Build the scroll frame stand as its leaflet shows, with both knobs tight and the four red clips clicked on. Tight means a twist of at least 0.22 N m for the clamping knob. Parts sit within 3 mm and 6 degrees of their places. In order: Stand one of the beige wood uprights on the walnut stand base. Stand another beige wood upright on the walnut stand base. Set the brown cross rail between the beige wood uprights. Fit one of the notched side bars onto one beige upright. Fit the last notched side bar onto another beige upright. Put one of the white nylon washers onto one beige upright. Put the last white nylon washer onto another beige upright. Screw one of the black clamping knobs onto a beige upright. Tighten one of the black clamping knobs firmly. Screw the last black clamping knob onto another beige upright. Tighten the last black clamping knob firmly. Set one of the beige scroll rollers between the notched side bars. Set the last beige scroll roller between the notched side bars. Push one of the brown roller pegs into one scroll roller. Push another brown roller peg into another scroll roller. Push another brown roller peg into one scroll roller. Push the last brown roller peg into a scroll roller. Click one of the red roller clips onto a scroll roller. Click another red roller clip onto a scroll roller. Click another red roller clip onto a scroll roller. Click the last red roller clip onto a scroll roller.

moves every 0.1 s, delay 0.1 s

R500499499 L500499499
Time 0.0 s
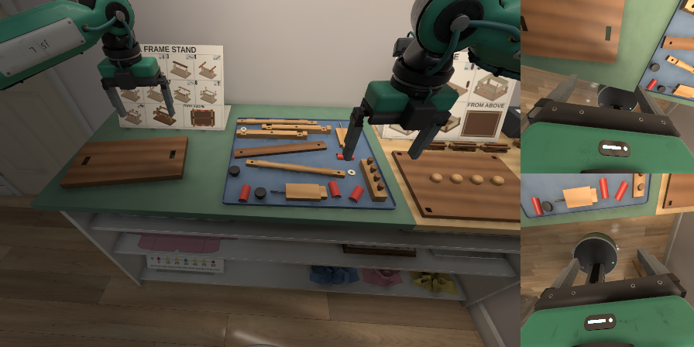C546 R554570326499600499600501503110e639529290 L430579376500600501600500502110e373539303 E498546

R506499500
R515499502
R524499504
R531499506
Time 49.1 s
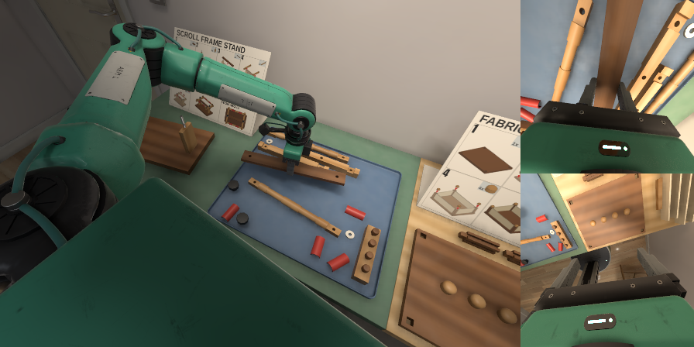C553 R625567262499600500580501440110e648533174 L525642363500600500531500595039e437558367 E537553

L461464510499501500500
L458467511
L457468511e459487485
L457468511
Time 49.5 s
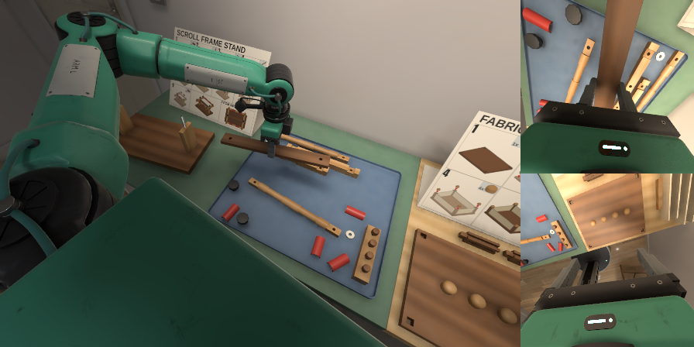C553 R625567262499600500580501440110e648533174 L508627368501600500532500595039e420551363 E537553

L456469512
L455471512
L454474512
L452477513500501501500
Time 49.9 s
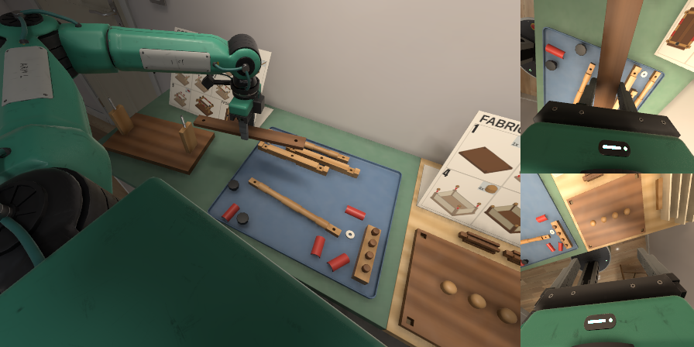C553 R625567262499600500580501440110e648533174 L489614373501600500532500595039e401548354 E537553

L451480513
L450483513
L449485514
L449488514
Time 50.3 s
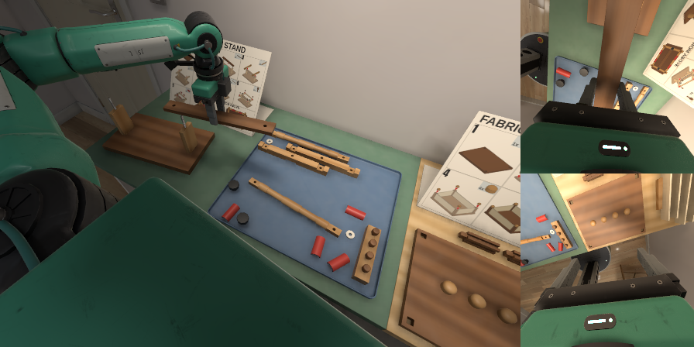C553 R625567262499600500580501440110e649533174 L468606379500600500533500594039e385550342 E537553

L448492513
L448495513501501500500
L448498514
L448500514
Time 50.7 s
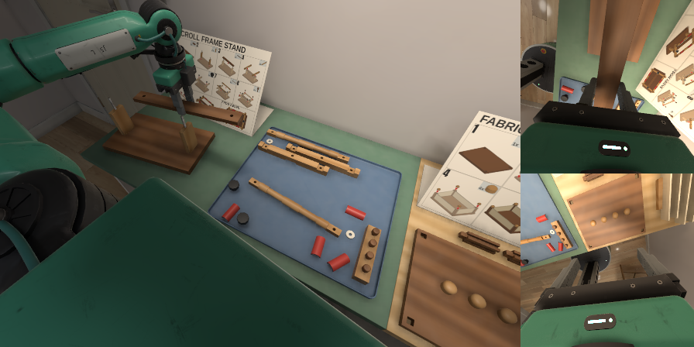C553 R625567262499600500580501440110e649533174 L445603386501600501534499594039e373554329 E537553

Re501500501 L448502513e487508480
L451505512500500501500e489509482
L461513510
L473521506
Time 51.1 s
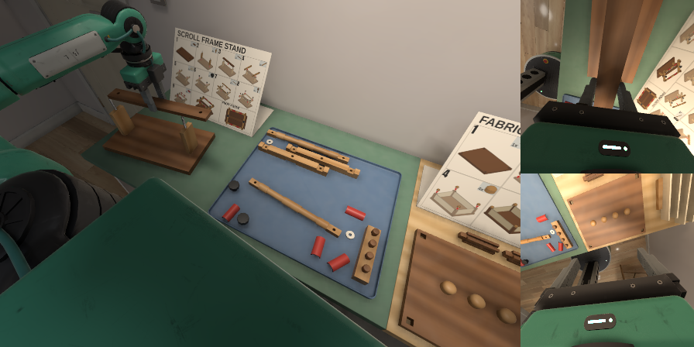C553 R625567262499600500580501440110e649534175 L424606392500600501534499594039e366558320 E537553

L486521503
L495517501
L499510499
hold
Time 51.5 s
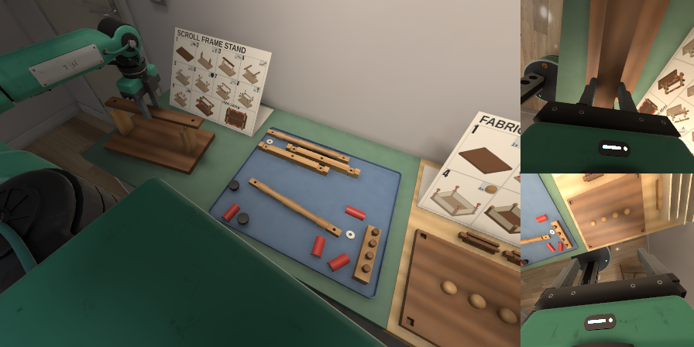C553 R625567262499600500580501440110e649534174 L418615394500600500534500594039e365558317 E537553

hold
hold
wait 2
L502498498
hold
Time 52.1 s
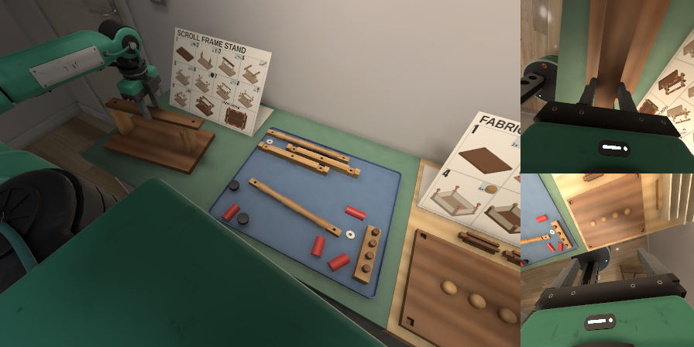C553 R625567262499600500580501440110e649534175 L418615394500600501534499594039e365558317 E537553

hold
hold
L495498503
L490499508
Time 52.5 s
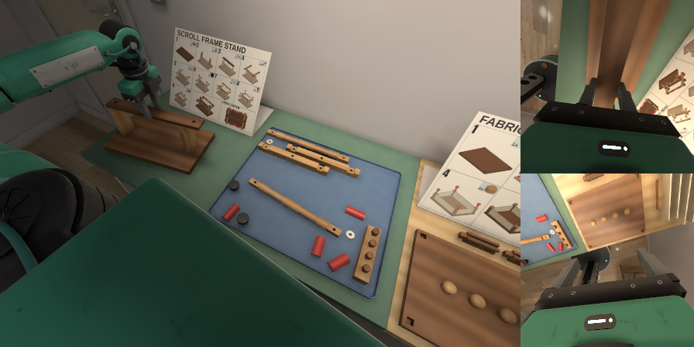C553 R625567262499600500580501440110e649534175 L419615394500600501534499594039e365558317 E537553

L487499512
L485499514
L484499515
L484499514
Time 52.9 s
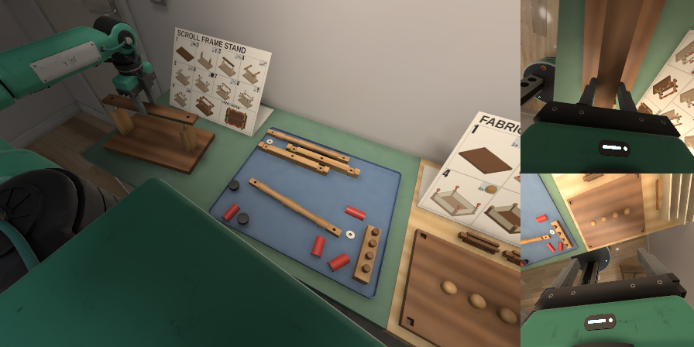C553 R625567262499600500580501440110e649534174 L413615400500600500534500594039e366557318 E537553

L486499512
L489499510
L492500507
L495501504
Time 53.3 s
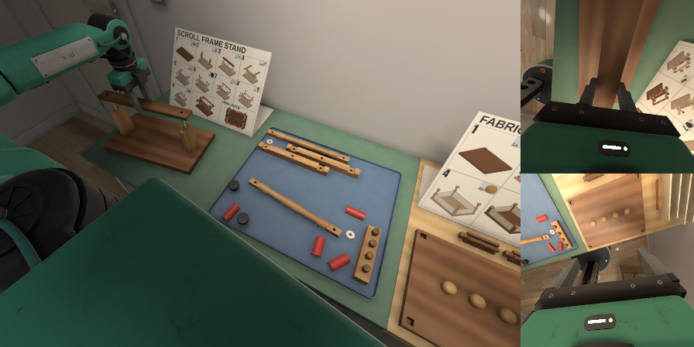C553 R625567262499600500580501440110e649534174 L407616405500600500534500594039e367556321 E537553

hold
hold
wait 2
L500500498
L500501498
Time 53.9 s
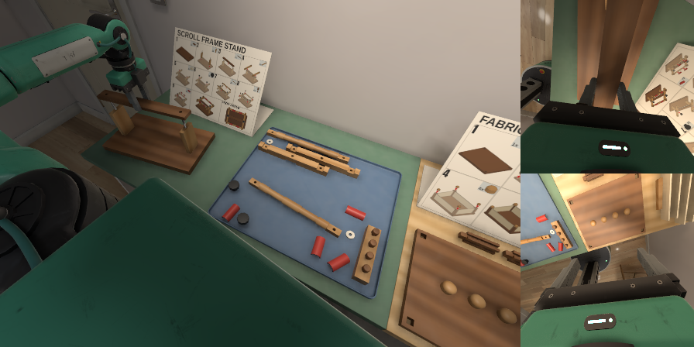C553 R625567262499600500580501440110e649534174 L406616406500600501534499594039e367556321 E537553

L500502498
L501502499500499501500
L501501499
L500501499
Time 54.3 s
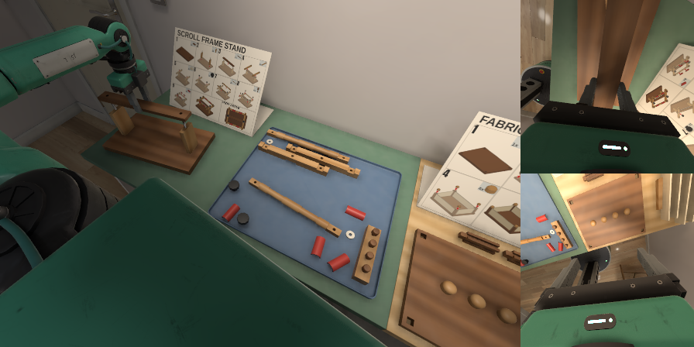C553 R625567262499600500580501440110e649534174 L406618406499600501534500594039e368556321 E537553

hold
L500499498
hold
hold
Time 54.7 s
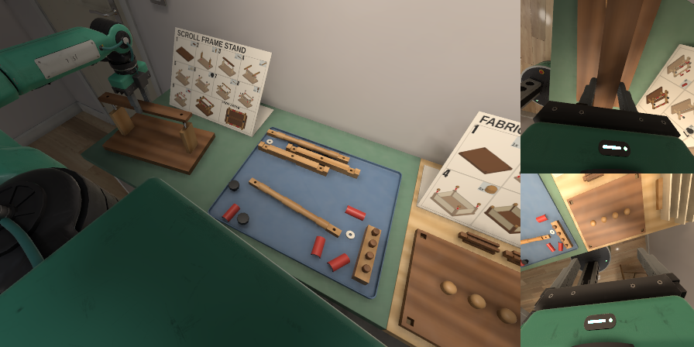C553 R625567262499600500580501440110e649534174 L406619406499600501533500594039e368556321 E537553

L500503499
L500509499
L500513499
L500513499
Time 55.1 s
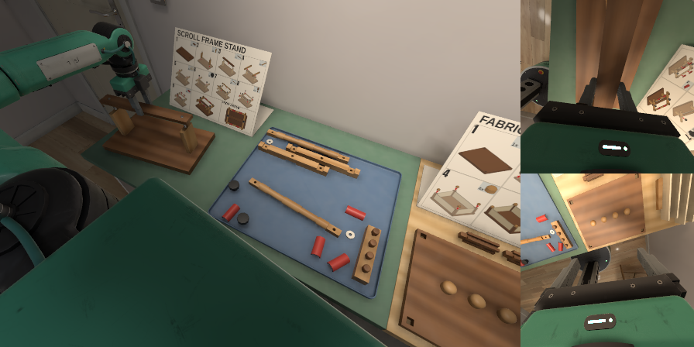C553 R625567262499600500580501440110e649534174 L406622406499600501533500594039e368556322 E537553

L500513499
L500512498
L500509498
L500505499
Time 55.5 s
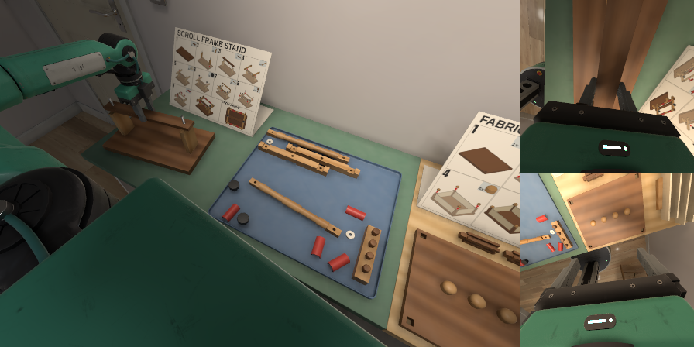C553 R625567262499600500580501440110e649534174 L406628406499600500533500594039e368556322 E537553

L500502499
hold
hold
hold
L500499499500500500512
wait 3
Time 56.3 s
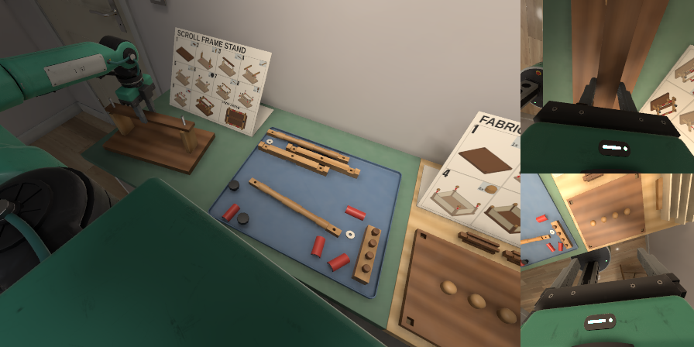C553 R625567262499600500580501440110e649534175 L406629407500600501534499594039e368556323 E537553

hold
hold
hold
hold
L500487498e500504498
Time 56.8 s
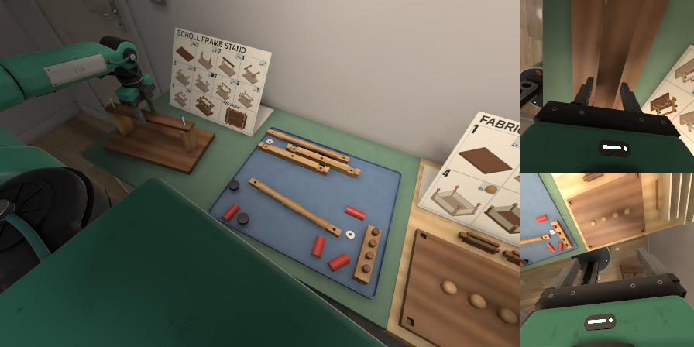C553 R625567262499600500580501440110e649534174 L406629406500600501534500594051e368556323 E537553

L500476498
L502466499
L507462498500501500480
L523469494500502500500
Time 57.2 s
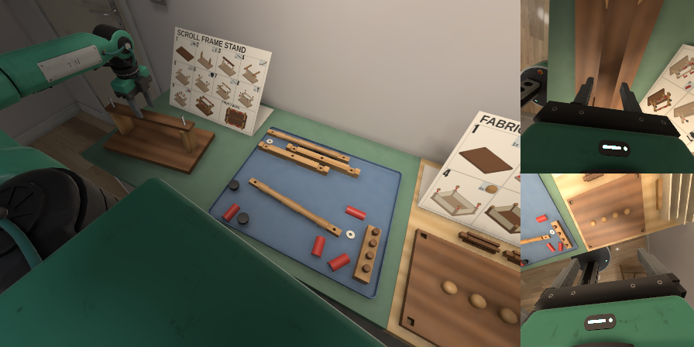C553 R625567262499600500580501440110e649534175 L407620406500600501534499594051e368556321 E537553

L540481491500502500500
L550491490500502500500
L552495490500502500500
L551497489
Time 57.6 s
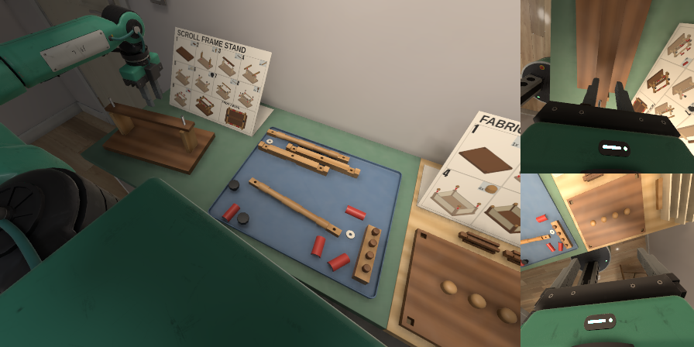C553 R625567262499600500580501440110e649534175 L421611404500600501536499593031e370555325 E537553

L551497489500501500500
L552498489500502500500
L552500489e522492525
Re500499501 L551502490500502499500e524490525
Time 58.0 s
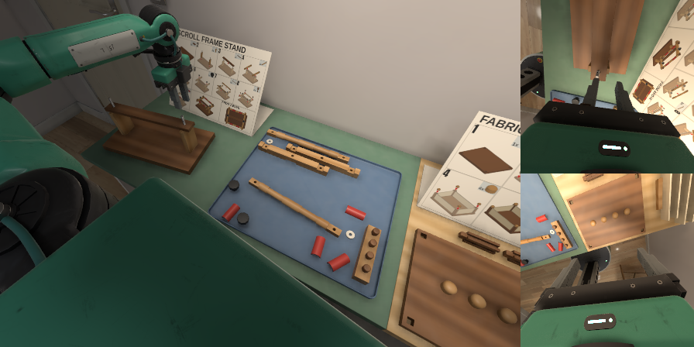C553 R625567262499600500580501440110e649534175 L444610399499600501539499592031e377553334 E537553

L551503490
L550504490500502500500
L550506489
L550508489500502499500
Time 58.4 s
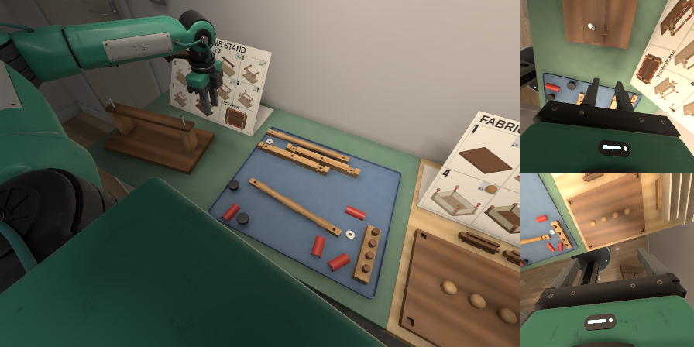C553 R625567262499600500580501440110e649533174 L466612395499600501541500591031e388550345 E537553

L550510489
L549513490500502500500
L548515490500502500500e541498523
L547518490e543497521
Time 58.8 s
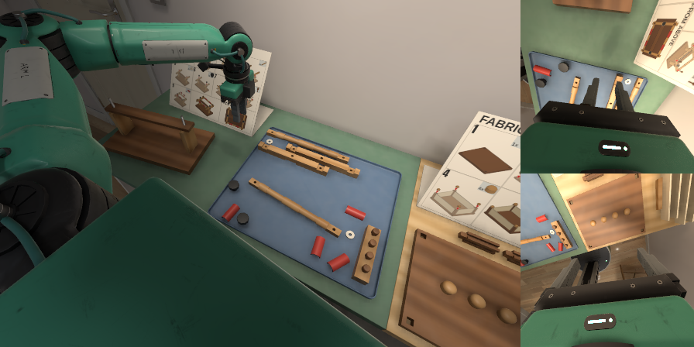C553 R625567262499600500580501440110e649533174 L488617391499600500543500590031e403548355 E537553

L547519490500502499500e544500519
L546520491e544507517
L546520491501502499500e546508515
L544522491
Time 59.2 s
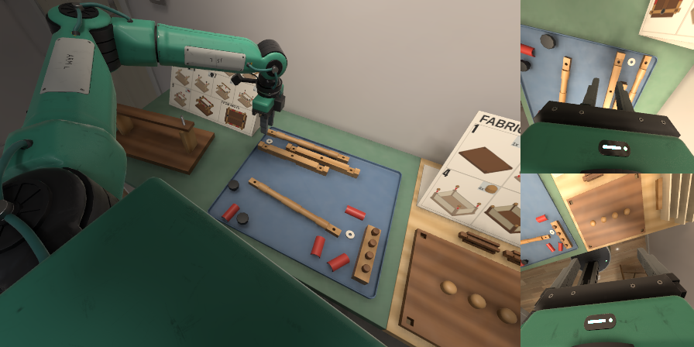C553 R625567262499600500580501440110e648533174 L509626387499600500545501589031e421549364 E537553

L541524491500501500500
L531526493500502500500
L519528495
L508525497
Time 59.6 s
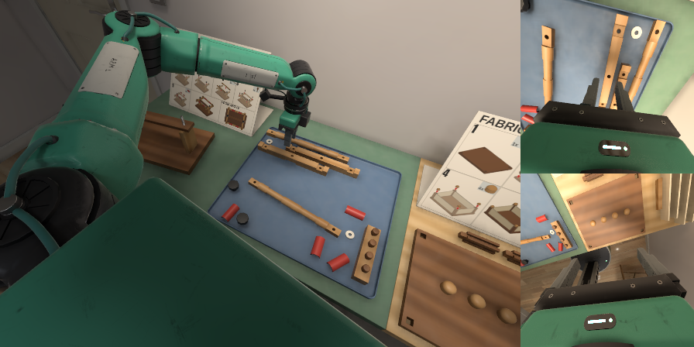C553 R625567262499600500580501440110e648533174 L526637383499600500548501588031e438553368 E537553

L502518499
L499509500
hold
L499499500
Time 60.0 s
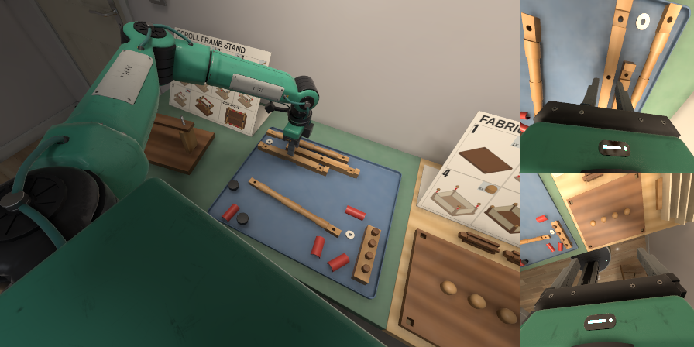C553 R625567262499600500580501440110e648533174 L529645383499600500548500588031e442558368 E537553

hold
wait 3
L498499500
hold
hold
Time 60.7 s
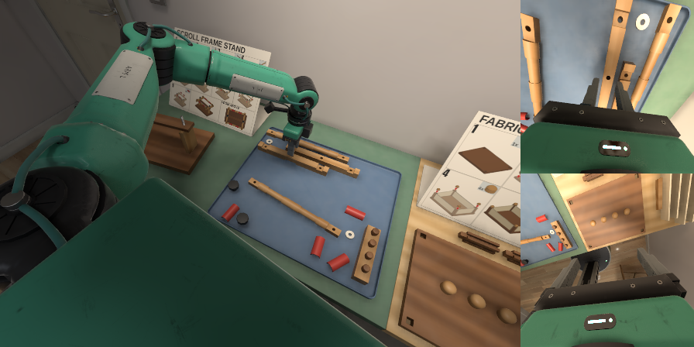C553 R625567262499600500580501440110e648533174 L528645383499600500548500588031e442558368 E537553

hold
L499505499
L499511499500501499500
L500515499
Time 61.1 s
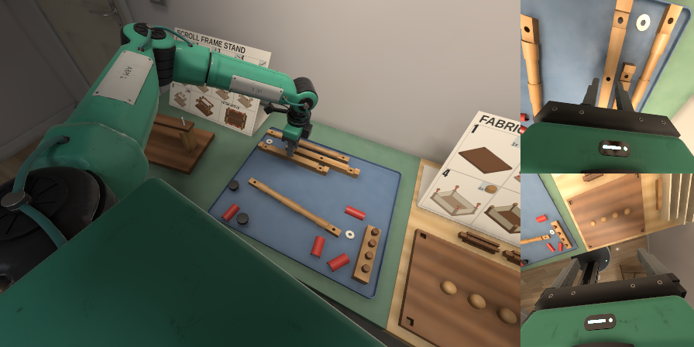C553 R625567262499600500580501440110e648533174 L528647383499600500548500588031e442558368 E537553

L500516499
L500516498
L500513499
L499510499
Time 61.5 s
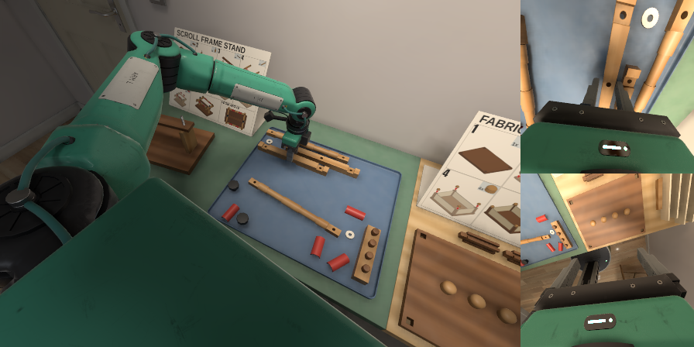C553 R625567262499600500580501440110e648533174 L529654383500600500549500587031e443562368 E537553

L499507500
hold
L499500499
L499499499500500500469
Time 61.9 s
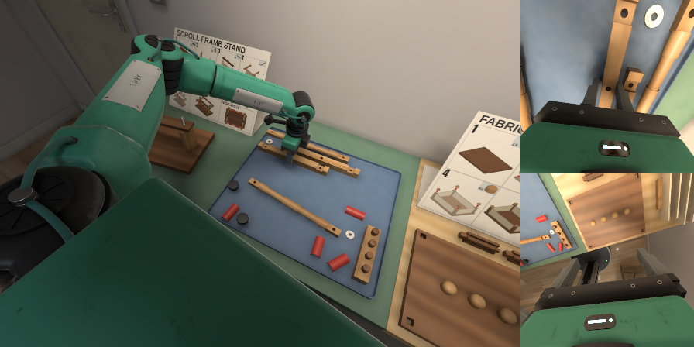C553 R625567262499600500580501440110e648533174 L528657383500600500549500587031e444563368 E537553

hold
hold
hold
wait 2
L500488499e501491501
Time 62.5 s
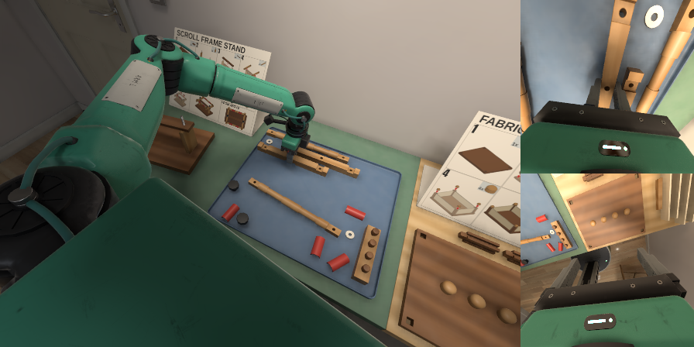C553 R625567262499600500580501440110e648533174 L528657383500600500548500587023e444563368 E537553

L499476499500498499500e498488501
L496464500500491499500e490484500
L489458500500483500500
L476460501500478500500
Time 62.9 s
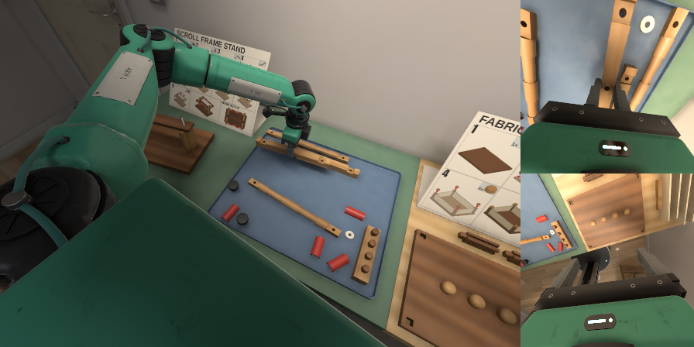C553 R625567262499600500580501440110e648533174 L527646383501600500540499592023e441558368 E537553

L463464503500475500500
L456466503500474500500
L455466503499474500500
L455468502499475501500
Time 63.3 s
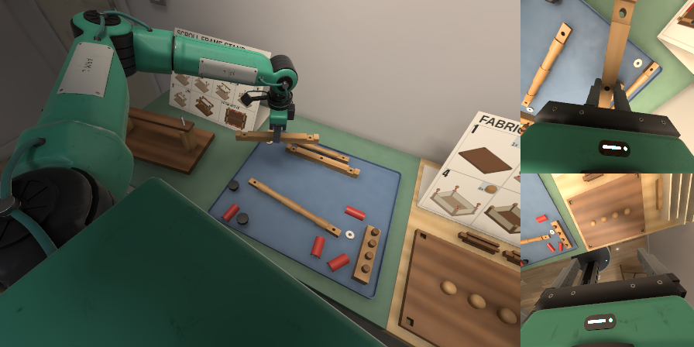C553 R625567262499600500580501440110e648533174 L512630384501600501504499600023e425551365 E537553

L454470503500475501500
L453472503500474500500
L451475503500474500500
L450478503500474501500e462496477
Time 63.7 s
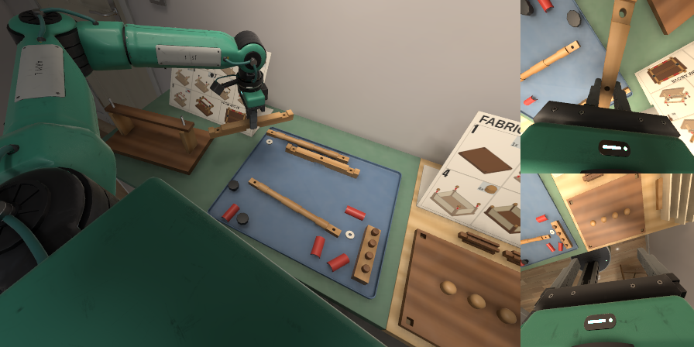C553 R625567262499600500580501440110e648534174 L492618386501600501465500594023e406549357 E537553

L449481504499474501500
L448485504499474501500
L446489503500474500500
L446492503501475500500
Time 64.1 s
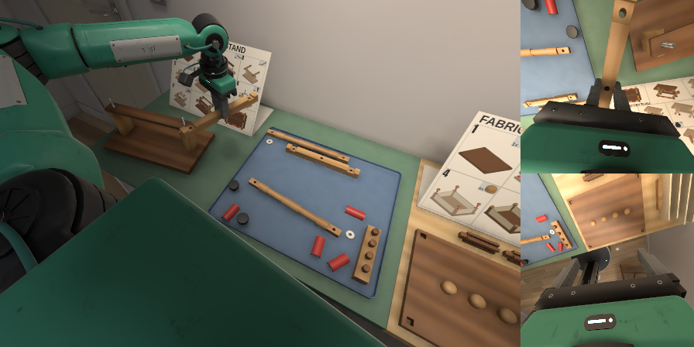C553 R625567262499600500580501440110e649533174 L469610388500600500432500573023e389549346 E537553

L448495503500475501500
L455500503500477501500
L463505502500481501500
L477511501500487500500
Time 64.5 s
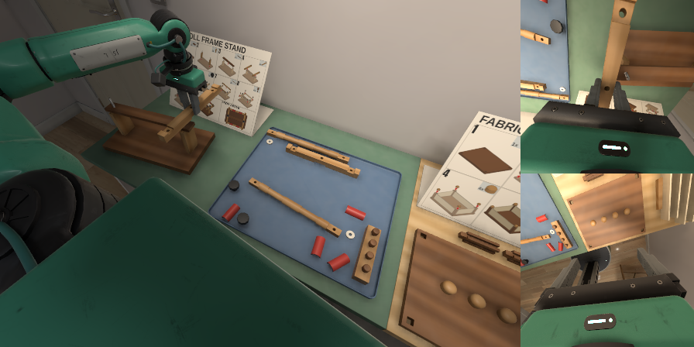C553 R625567262499600500580501440110e649533174 L448610390500600500410500544023e376553333 E537553

L491514500500492500500
L498510499500496501500
hold
hold
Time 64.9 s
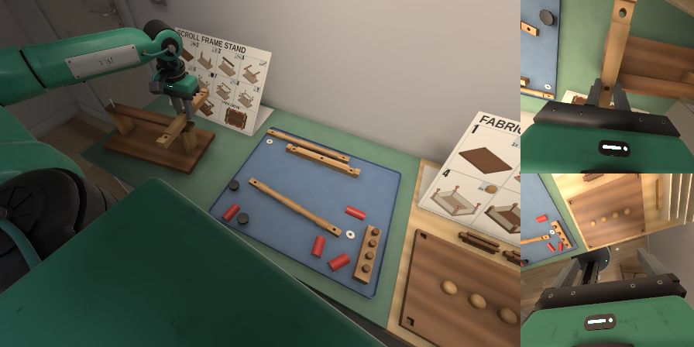C553 R625567262499600500580501440110e649533174 L444615390500600500406500534023e373554330 E537553

hold
hold
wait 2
L501498498
hold
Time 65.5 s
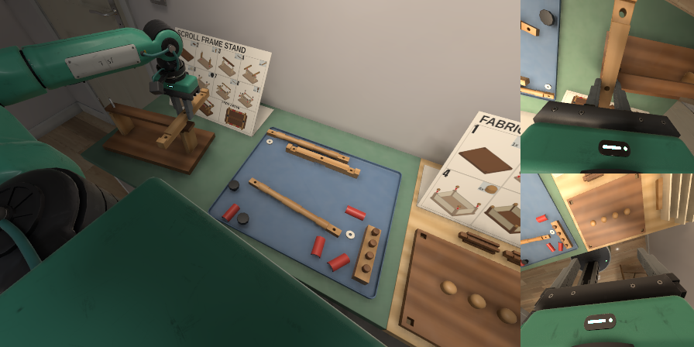C553 R625567262499600500580501440110e649533174 L444615390500600500406500534023e373554330 E537553

hold
L500499499
hold
L497499501
L493500505
L490501508
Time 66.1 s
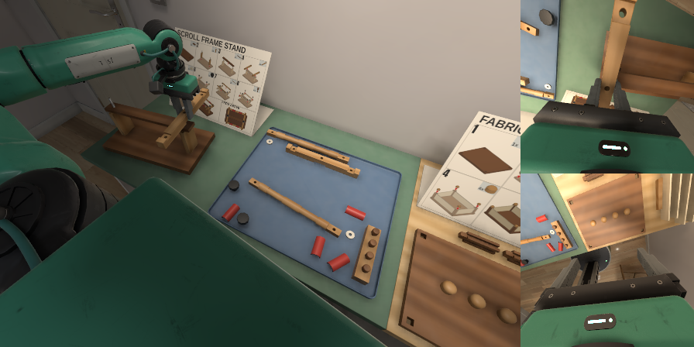C553 R625567262499600500580501440110e649533174 L444615391500600500406500534023e373554330 E537553

L489501508
L491501505
L495503503
L498505501
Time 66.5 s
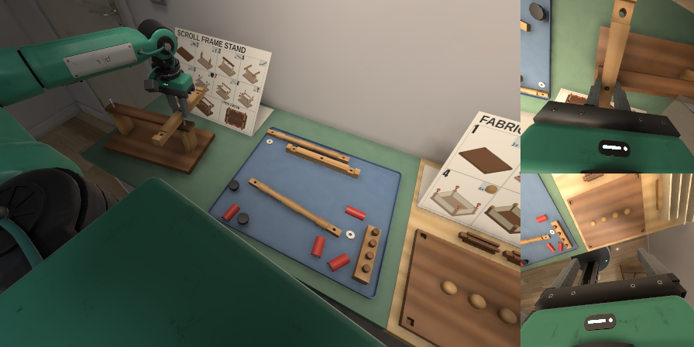C553 R625567262499600500580501440110e649533174 L440616394500600500406500534023e373554329 E537553

L499506499
L500504499
hold
hold
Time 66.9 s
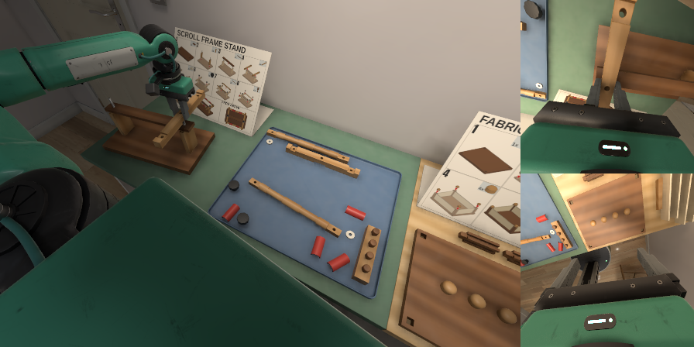C553 R625567262499600500580501440110e649533174 L439618394500600500406500534023e373554329 E537553

hold
L500504498500499500500
L499509498
L499512498
L500512498
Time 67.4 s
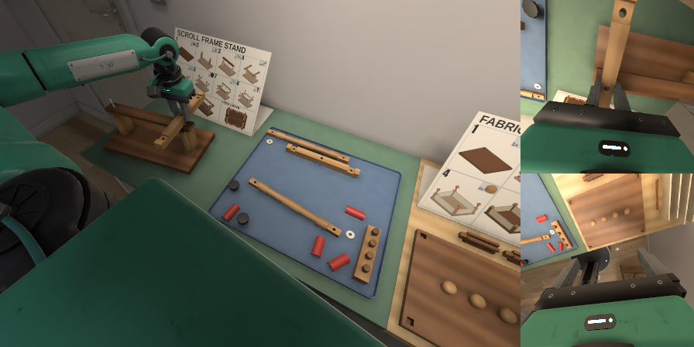C553 R625567262499600500580501440110e649533174 L439621394500600500406500533023e373554330 E537553

L500510498
L500507499
L499507499
L499507499
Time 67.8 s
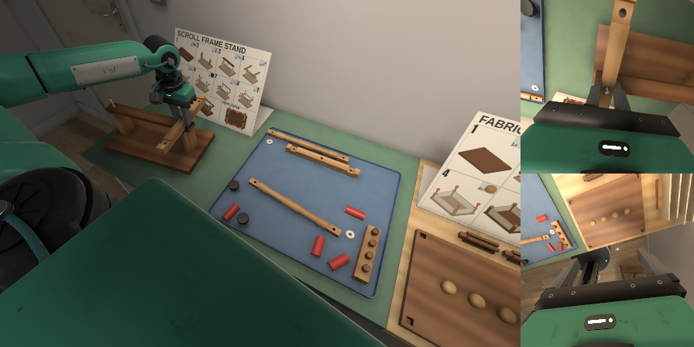C553 R625567262499600500580501440110e649534175 L439624395500600501406500533023e373555330 E537553

L499507499499500500500
hold
L499506499
L499502499
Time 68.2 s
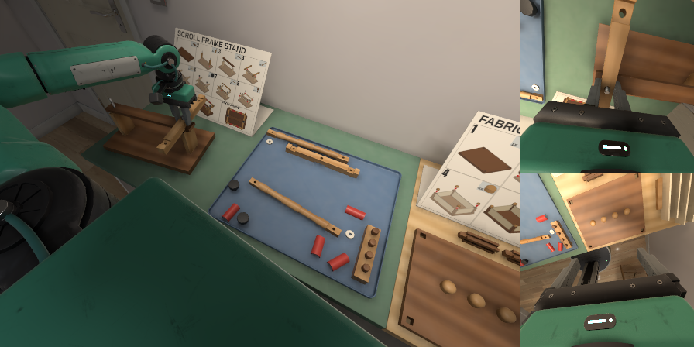C553 R625567262499600500580501440110e649534175 L440624395501600501406500533023e373555330 E537553

L499497500
L499496500
L500497500
hold
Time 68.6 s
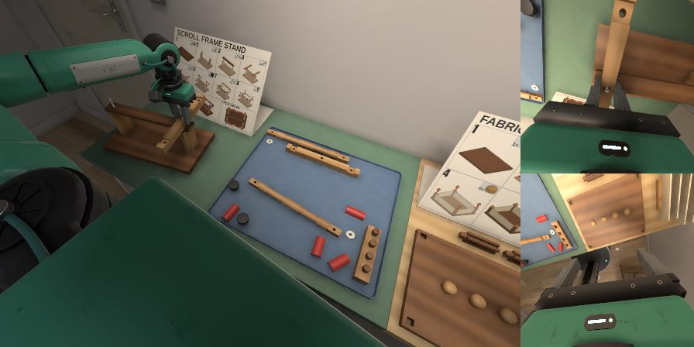C553 R625567262499600500580501440110e649533174 L439623394500600500406500533023e373554330 E537553

hold
L500500499
L500502499
L500502499
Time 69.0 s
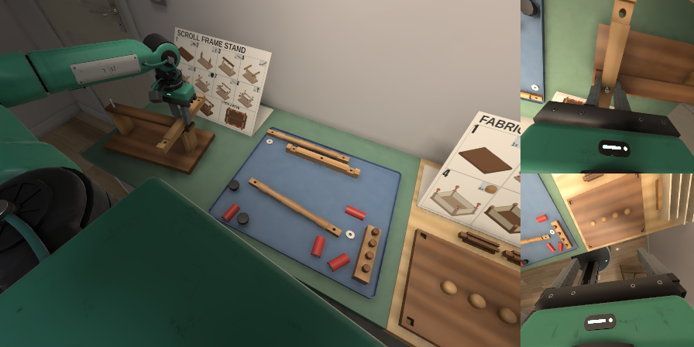C553 R625567262499600500580501440110e649533174 L439624395500600500406500533023e373554330 E537553

L500501499
L500500499
hold
hold
L500501499
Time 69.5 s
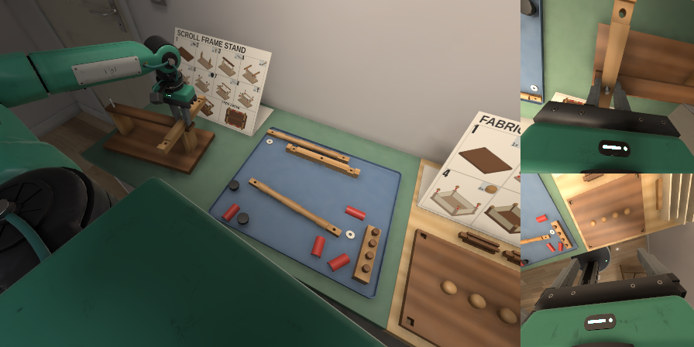C553 R625567262499600500580501440110e649533174 L439625395500600500406500533023e374554330 E537553

L500503499
L500502499
hold
hold
L500501499500500500512
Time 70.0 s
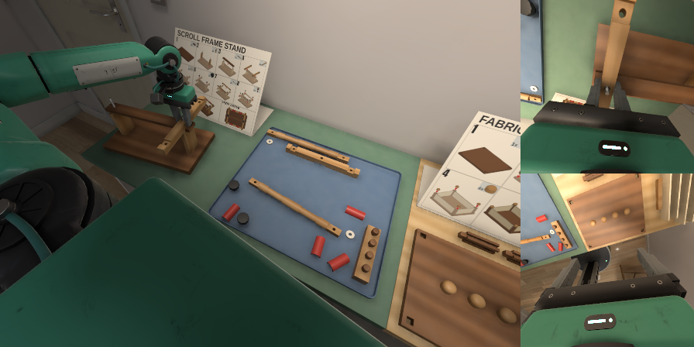C553 R625567262499600500580501440110e649534175 L439625395500600500406500534023e374554331 E537553

hold
hold
hold
hold
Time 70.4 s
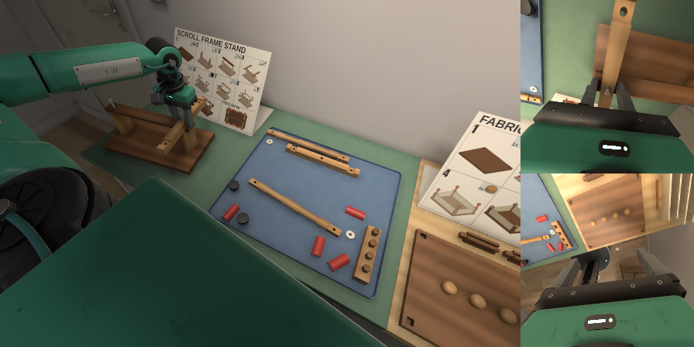C553 R625567262499600500580501440110e649533174 L440626395500600499406500534035e374554331 E537553

hold
hold
L500488499
L500476499
L501465499501497500500
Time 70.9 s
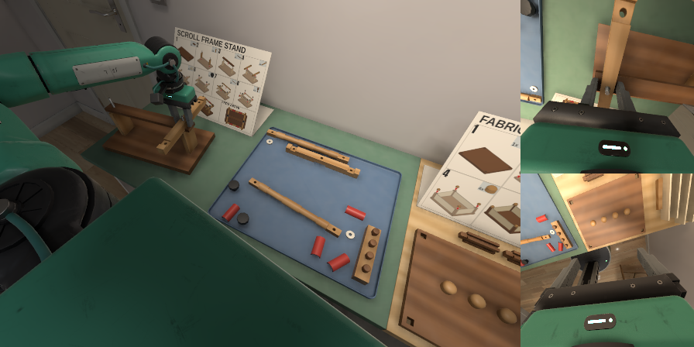C553 R625567262499600500580501440110e649533174 L439624395500600499406500534035e374554330 E537553

L505462498501492500503
L523472496500487500500
L542487495500484500500
Re500500501 L551497494500483500500e526490529
